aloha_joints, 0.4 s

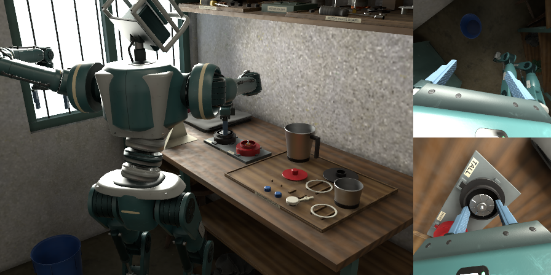R joints 82 19 -102 54 -88 73 -65, 591 -162 69, 0 0 -100, 98 19 0, 59. L joints 56 131 -56 129 111 -82 13, 196 475 285, -1 0 -100, 17 -99 0, 110. Torso joints 397. Base. Camera -1211 -536 779, 90 23 -38, 24 -97 -3
[0.978, 2.284, -0.973, 2.256, 1.937, -1.437, 0.232, 1.00, 1.424, 0.333, -1.789, 0.945, -1.531, 1.277, -1.137, 0.54, 0.397, 0.000, 0.000, 0.000]

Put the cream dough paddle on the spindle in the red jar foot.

[0.978, 2.284, -0.973, 2.256, 1.937, -1.437, 0.232, 1.00, 1.491, 0.504, -1.794, 1.228, -1.548, 1.304, -1.004, 0.54, 0.397, 0.000, 0.000, 0.000]
